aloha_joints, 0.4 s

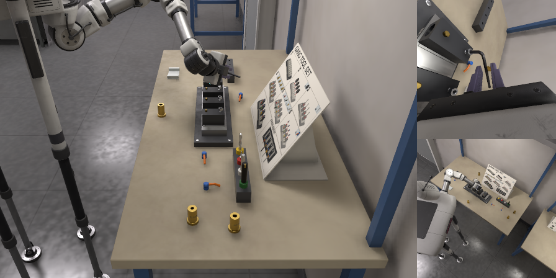R joints -5 112 116 109 122 99 136, 757 -226 992, 75 42 -51, 44 25 86, 19. Torso joints 677. Base. Camera 122 -1378 1610, 35 74 -57, 90 -44 0
[-0.089, 1.954, 2.017, 1.901, 2.123, 1.735, 2.380, 0.18, 0.677, 0.000, 0.000, 0.000]

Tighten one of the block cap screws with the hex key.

[-0.096, 1.967, 1.964, 1.914, 2.065, 1.748, 2.368, 0.18, 0.677, 0.000, 0.000, 0.000]
